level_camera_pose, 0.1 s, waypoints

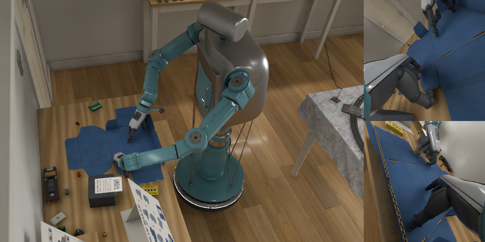R -131 1440 1304, -3 100 0, -61 -2 -79, 71, tips 15 -13 123, 15 103 125, 6 43 74. L -189 1451 1089, -11 99 2, 60 8 -80, 35, tips 14 -12 110, 16 -80 110, 6 -43 74. Base. Camera 1453, 5 71 70, 100 -7 0
R467860576497600500439498421071t500500500i500500500m500500500 L453863522489599502560508420035t500500500i500500500m500500500 B500500500

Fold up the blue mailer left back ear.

R467864577497600499439497421057t508524505i501487503 L452856525486599507559514421019t505493497i500500501m500499500
